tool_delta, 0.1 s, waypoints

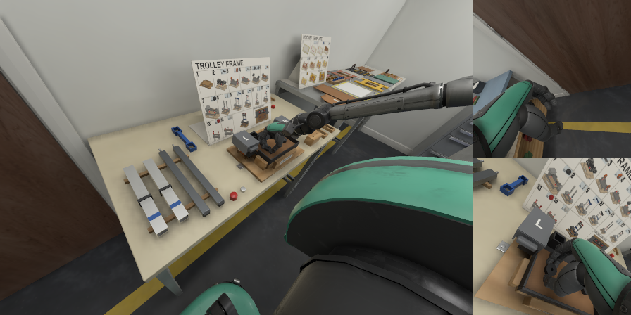R 184 372 452, 0 100 0, -59 0 80, 18, tips 16 32 123, 23 65 125, 7 66 125, -10 40 61, -21 40 56. L -564 270 -199, 1 100 0, 92 0 -38, 31, tips 15 -24 125, 24 -70 125, 6 -70 125, -10 -40 66, -21 -39 60. Base. Head -42 34. Camera 1198, 11 69 71, 99 -16 0

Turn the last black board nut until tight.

R503500500501501517485t501512496i499494498m500493498r500500498l500501498 L500500499500500499499t500500500i500499500m500500500r500500500l500500500 B500500500 E505501
